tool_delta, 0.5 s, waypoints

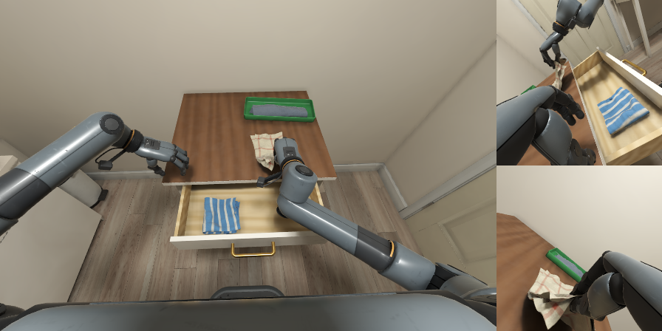R 101 533 431, 0 88 47, -1 -47 88, 0, tips 16 37 125, 24 50 125, 6 50 125, -13 47 121. L -247 538 368, 5 100 1, -99 5 -12, 50, tips 17 -14 123, 27 -80 125, 6 -80 124, -16 -80 121. Base. Head -2 54. Camera 1440, 0 81 59, 100 0 0

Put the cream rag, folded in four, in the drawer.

R505599382542514453500t504525490i499486495m500493496r500500500 L500500500500500500501t500499500i500501500m500501500r500501500 B500500500 E499500
